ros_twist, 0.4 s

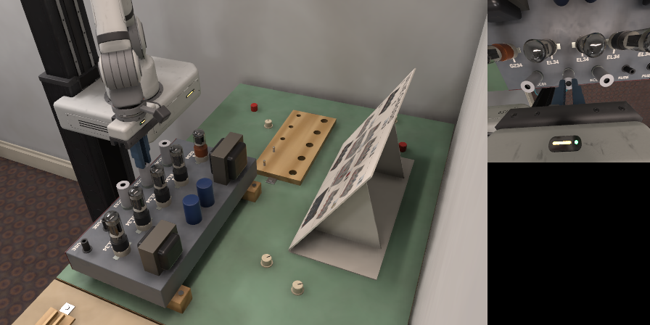R 280 -268 162, 1 -1 -100, -1 -100 1, 12. Base. Camera 861 -896 795, -36 69 -62, 90 42 -6

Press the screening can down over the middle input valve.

twist: {linear: {x: 0.000, y: 0.000, z: -0.033}, angular: {x: 0.00, y: 0.00, z: 0.00}}
gripper: {position: 0.012}
cmd_vel: {linear: {x: 0.000, y: 0.000}, angular: {z: 0.000}}
